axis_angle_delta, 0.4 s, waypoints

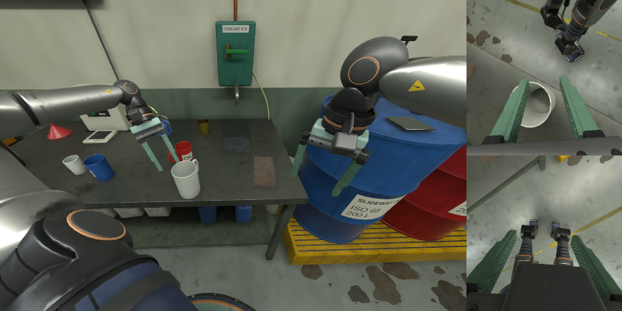R 409 35 1126, 0 0 -100, 0 -100 0, 80. L 289 430 1062, -7 -54 -84, -93 34 -14, 44. Camera 110 49 1396, 63 45 -64, 58 -82 0

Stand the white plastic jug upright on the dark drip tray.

left position: 1.7 4.6 -4.1; rotation: -0.36 0.31 0.88 28.5; gripper: 3.8
